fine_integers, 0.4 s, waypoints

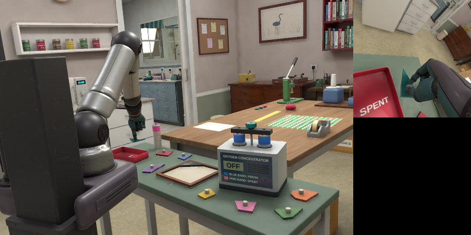R 653 233 85, -1 0 -100, 89 46 -1, 0, tips 15 37 124, 16 57 126, 6 44 66, -10 41 59, -21 40 54. Camera -578 -569 451, 89 41 -19, 41 -91 -8
65269,23314,8510,-16273,-26822,83,0,1518,3694,12440,1591,5671,12568,636,4411,6620,-962,4144,5938,-2123,4037,5393

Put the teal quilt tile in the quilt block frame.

60756,13879,9204,-8852,-30073,10,0,1535,4171,12313,1666,5250,12414,627,4397,6668,-982,4093,5980,-2085,4035,5390
